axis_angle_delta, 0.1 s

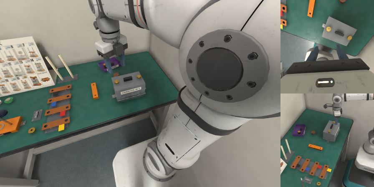R 416 84 250, 1 0 -100, 45 -89 1, 60. Camera -4 124 555, 60 -22 -77, -34 -94 0

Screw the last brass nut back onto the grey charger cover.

done
